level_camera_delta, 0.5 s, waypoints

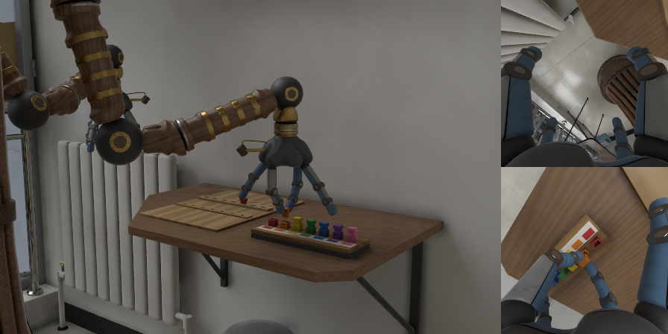R 86 350 1471, 0 100 0, 62 0 79, 12, tips 0 -16 179, 137 0 165, 0 15 179, -137 0 165. L -455 257 1986, 0 100 0, 88 0 -48, 195, tips 0 110 179, 110 0 179, 0 -110 179, -110 0 179. Camera 432, 0 17 99, 100 0 0

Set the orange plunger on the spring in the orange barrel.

R500511500500498499488t500501500i501500499m500497498r500500500 L500500501
